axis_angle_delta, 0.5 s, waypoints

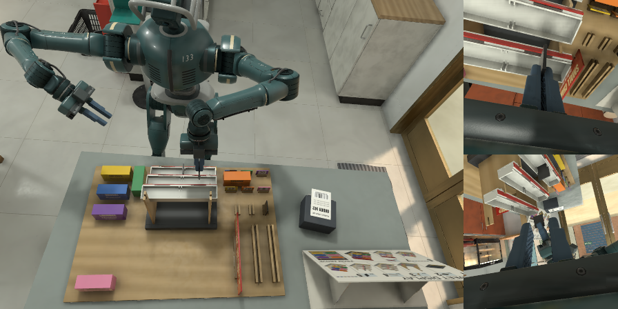R 395 -167 324, 17 77 -62, -98 22 0, 22. L 503 147 259, 25 3 -97, -9 100 1, 3. Base. Camera 982 207 1086, -54 4 -84, -6 99 9

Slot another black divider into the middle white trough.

right position: 0.0 0.0 0.0
left position: -0.9 -6.4 -5.7; rotation: -0.98 0.19 -0.10 0.5; gripper: 0.0
base: 0.0 0.0 0.0
